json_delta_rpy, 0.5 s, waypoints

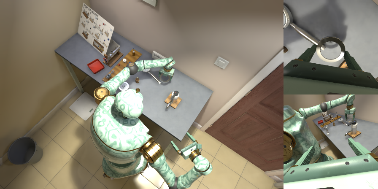R 270 -300 285, 20 91 -36, 97 -24 -7, 110. L 633 153 87, -1 1 -100, 43 -90 -1, 90. Base. Camera -133 -331 1456, 33 32 -89, 74 -67 3

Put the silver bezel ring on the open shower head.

{"right": {"position": {"x": -0.1, "y": 0.3, "z": 0.1}}, "left": {"position": {"x": 0.1, "y": 0.1, "z": 0.3}, "rotation": {"roll": -0.1, "pitch": 0.0, "yaw": 0.0}, "grip": 0.76}, "base": {"forward": -24.8, "left": 123.9, "turn_left": 0.0}}
